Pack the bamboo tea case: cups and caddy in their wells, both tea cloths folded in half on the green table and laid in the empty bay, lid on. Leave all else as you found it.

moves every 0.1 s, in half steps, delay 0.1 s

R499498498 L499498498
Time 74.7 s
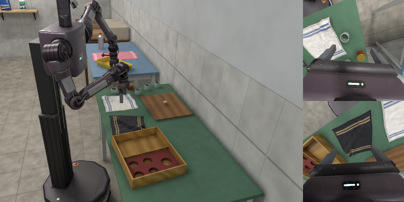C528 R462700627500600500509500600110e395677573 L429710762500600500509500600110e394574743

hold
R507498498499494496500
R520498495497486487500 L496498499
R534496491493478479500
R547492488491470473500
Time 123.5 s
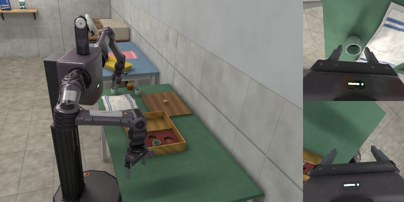C528 R491717477500600500442500419110e422632459 L429746750478597486554500416071e423617718

L499504498
hold
hold
hold
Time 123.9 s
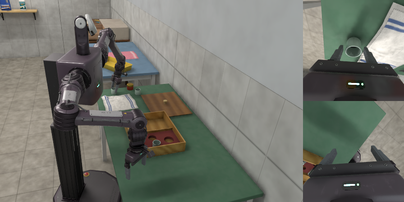C528 R491717477500600500442500419110e422632459 L429747750478597486554500416050e423617718

hold
hold
hold
L499484498
L499466496500500500490
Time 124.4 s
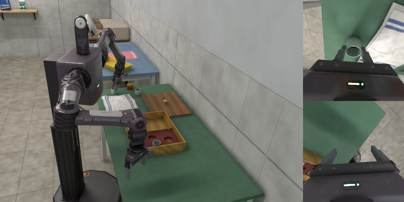C528 R491717477500600500442500419110e422632459 L429746749478597486554500416048e422616718

L502440486
L510422474500498500500
L520420450500496500500
L530432430498494499500
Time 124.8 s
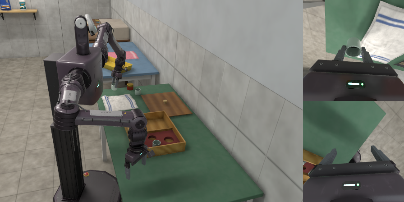C528 R491717477500600500442500419110e422632459 L432731744478597486555500417048e418603714

L536452415498492499500
L541472408500492500500
L544488404500492500500e480496497
L542496402498492499500e489508503
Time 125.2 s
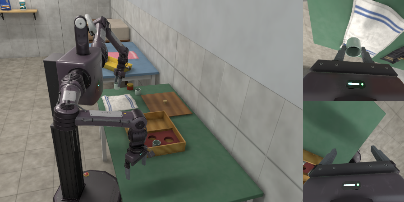C528 R491718476500600500442500419110e422632459 L441724724479597485560501420048e414597710

L542498402498492499500
L542500402500492500500
L543500400500492500500
L541498399498492499500
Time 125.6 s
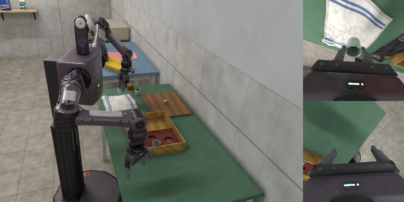C528 R491718477500600500442500419110e422632459 L451724702480597484565500424048e414600712

L538498401498492499500
L538500401500492500500
L538500401500492500500
L538500401498492499500
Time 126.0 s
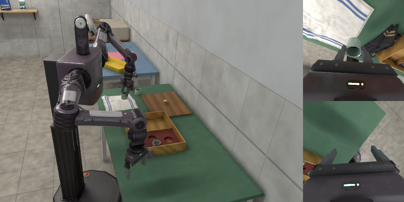C528 R491718476500600500442500419110e422632459 L460724680481597482569500428048e420611717

L536500400498492499500
L536498400500492500500
L534498400500492500500
L533500403500492500500
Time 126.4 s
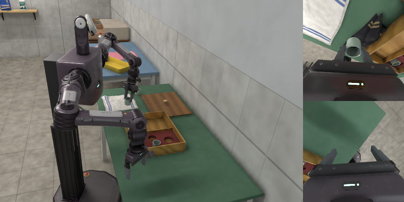C528 R491718476500600500442500419110e422632459 L469724657482597481573500432048e431634719

L527500418500494500500e567604477
L520498435498496499500e559558475
L516498444499496498500e556524476
L517500440500494500500e566518471
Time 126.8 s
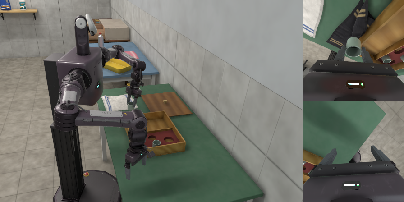C528 R491718476500600500442500419110e422632459 L474723643483597480576500435048e441648716

L525498420500494500500e585524457
L530498402500492500500e597524442
L531498397500492500500e601512431
L529498396498492499500e593498427
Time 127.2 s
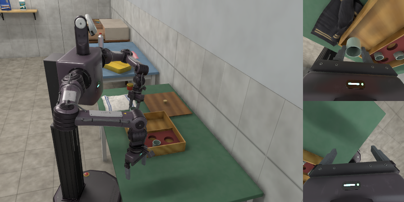C528 R491718476500600500442500419110e422632459 L480724624484597480579500439048e459652707

L527498397498492499500e589482421
L526498399498492499500e582474415
L526498399498492499500e576464407
L526498399499492498500e566460404
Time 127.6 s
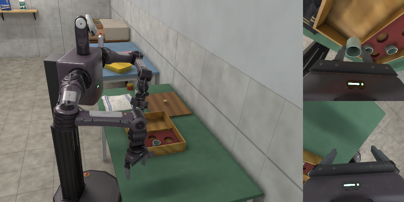C528 R491718476500600500442500419110e422632459 L487724598485597478583500444048e483647684

L526498399501492498500e555472399
L525498397500492500500
L524500399498492499500
L522504400498492499500e524490401
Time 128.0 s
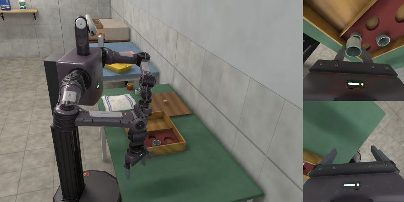C528 R491718476500600500442500419110e422632459 L494724575487597478586500450048e493644662

L523512403498492499500e517486395
L521518417499494498500e507500408
L511524447e501514438
L505524476498498499500e499516466
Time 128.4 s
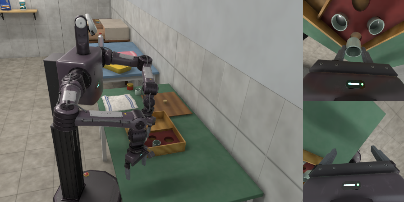C528 R491718476500600500442500419110e422632459 L498728557488597478588500453048e495643644

L502514494e499508487
L500504500
hold
hold
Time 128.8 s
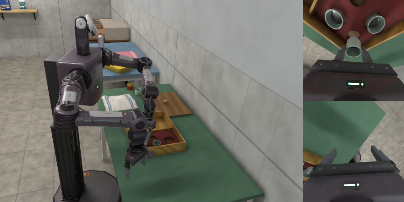C528 R491718476500600500442500419110e422632459 L499730556488597477589500454048e495644643

hold
hold
hold
hold
L496498505
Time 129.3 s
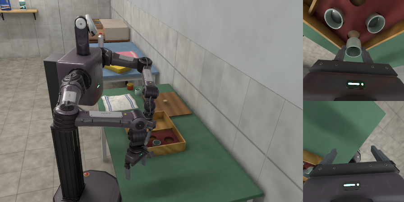C528 R491718476500600500442500419110e422632459 L499730556488597477589500454048e495644643

L498498506
hold
hold
L497502503
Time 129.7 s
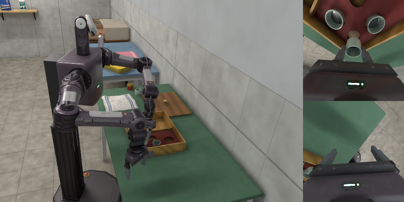C528 R491718476500600500442500419110e422632459 L499730556488597477589500454048e495644643

L497522503
L497544503
L497548503
L499542504
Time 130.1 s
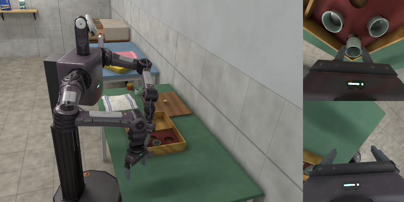C528 R491718476500600500442500419110e422632459 L498738556488597477589500454048e494649642

L497534503
L498526501500498500512
L498516501
L499506502500500500500
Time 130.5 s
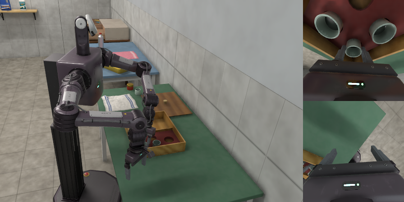C528 R491718476500600500442500419110e422632459 L498745556488597477589500454048e493652641

hold
hold
hold
hold
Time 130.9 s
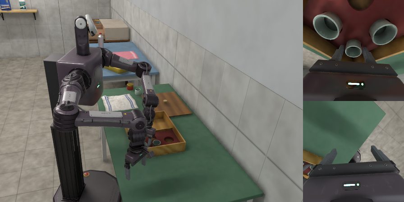C528 R491718476500600500442500419110e422632459 L499745556488597477589500454060e493652641

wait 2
L497474503
L497448503
L498422514
L496410530502496501500e507454533
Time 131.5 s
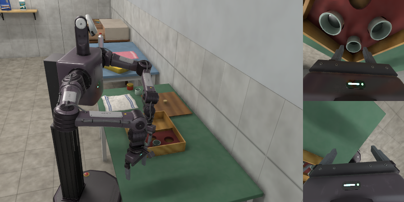C528 R491718476500600500442500419110e422632459 L498735557488597477589500454060e494647644

L493436571502492499500e503464563
L489472607504488499503e494480596
L488492625504486499500
L489498628504486499500
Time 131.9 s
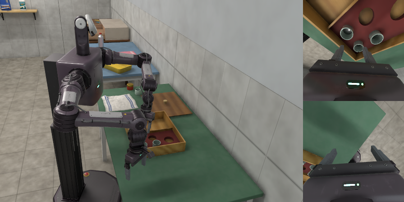C528 R491718476500600500442500419110e422633459 L497726578491597479593500462063e493642664

L490500626504486499500
L486502625504486499500
L486500625505486497500e443486598
L488500625506486500500
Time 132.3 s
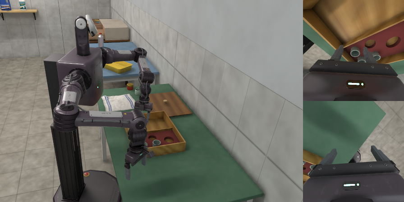C528 R491718476500600500442500419110e422632459 L494726605495598481596500472063e481640688

L490500626506486500500
L488500625504486499503
L488498625504486499500
L488500625506486500500
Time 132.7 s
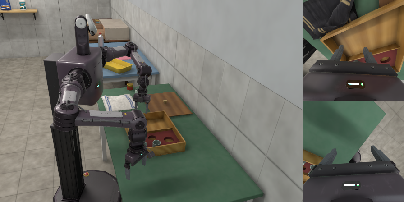C528 R491718476500600500442500419110e422632459 L492726633498599484599500483066e462638707

L488500625506486500500
L488500625504486499500
L488498625504484499500
L490498626506484500500
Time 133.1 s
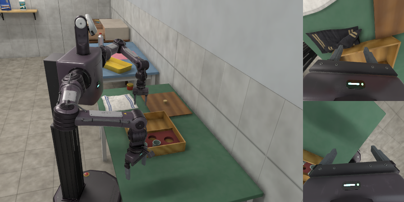C528 R491718476500600500442500419110e422632459 L490726657499599487600500493066e445636716

L488500623506486500503
L488500625506486500500
L488500625506486500500e440498506
L488498623506486502500e451502503
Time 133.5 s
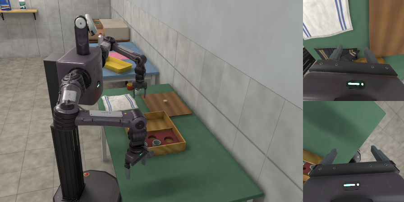C528 R491718476500600500442500419110e422632459 L487726688501600492600500505069e422634720

Re504504499 L488498623504484501500e461504499
L488498625506484500500
L486500623506486500500
L486500623506486502503
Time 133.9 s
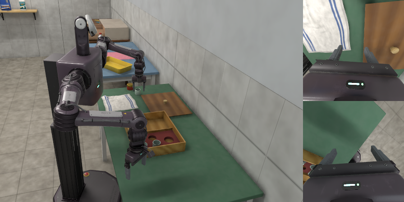C528 R491717477500600500442500419110e422633459 L485726716501600495599500517069e414634720

L488500623506486502500
L487506619506486500500
L489518607506488500500
L491530591504490501500
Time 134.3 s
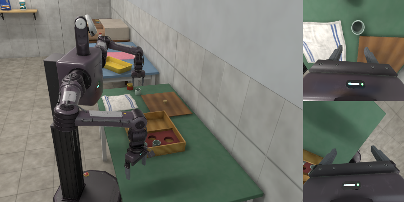C528 R491717477500600500442500419110e422633459 L482728742500600499596500527072e416633720

L494536559504492501500
L497534526
L498518506
L498502499
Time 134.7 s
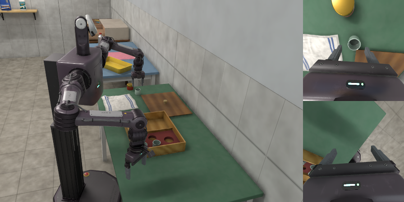C528 R491717477500600500442500419110e422633459 L482735750500600500595500530072e421634720

hold
hold
L498500499
hold
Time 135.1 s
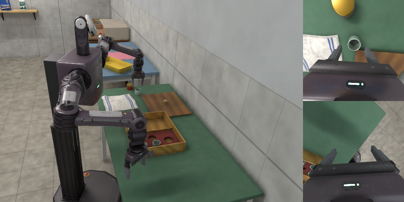C528 R491717477500600500442500419110e422633459 L481735750500600500595500530072e421634720

L499506498
L501522496
L501536498
L501544498
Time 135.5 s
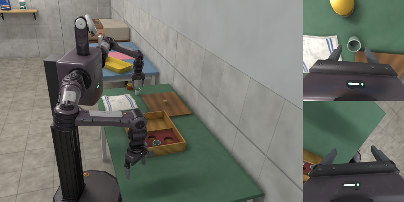C528 R491717477500600500442500419110e422633459 L482739750500600500595500530072e424635720

L499542498
L499532498
L498518499501500498470
L498508499
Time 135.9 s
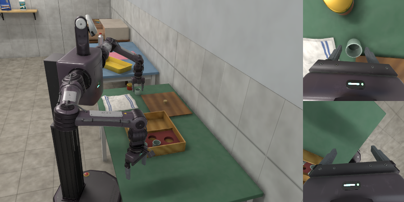C528 R491717477500600500442500419110e422633459 L482747750500600500595500530072e427636720

L497502497500500500500
L499498498
hold
hold
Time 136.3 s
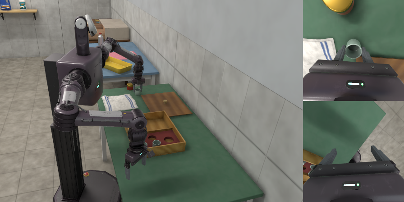C528 R491717477500600500442500419110e422633459 L482748750500600500595500530049e427636720

hold
hold
L498498499500500500490
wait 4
L497498497
L497496495
hold
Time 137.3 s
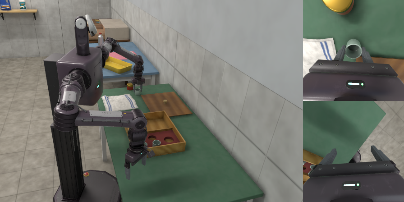C528 R491717477500600500442500419110e422633459 L482748750500600500595500530048e427636720

L499498498
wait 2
L499482498
L499464496
L500440485500498500500
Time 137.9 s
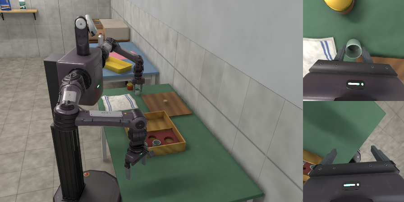C528 R491717477500600500442500419110e422633459 L482745749500600500595500530048e425635720

L502422471
L506420450500496500500
L512428427500492500500
L517448409500492500500
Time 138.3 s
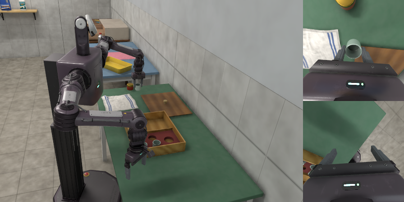C528 R491717477500600500442500419110e422633459 L483730741500600500594500533048e417632720

L518470399498492499500e500506500
L519486395498490499500e508510500
L517494395500490500500
L518498393500490500500
